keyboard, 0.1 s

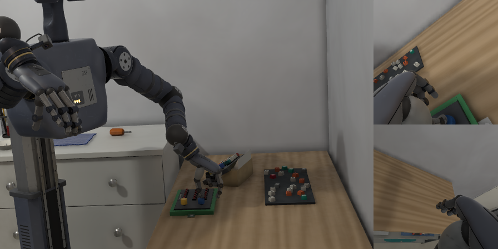R -288 233 1178, 0 100 0, 85 0 -52, 96, tips 15 -12 123, 21 106 124, 4 106 125, -13 107 122, -28 104 102. L 30 621 1815, -4 100 -6, -99 -4 12, 21, tips 14 -22 124, 15 -72 126, 7 -44 74, -10 -40 66, -22 -39 59. Base. Camera 675, -2 21 98, 100 7 0

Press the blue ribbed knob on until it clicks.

L> f4 w1
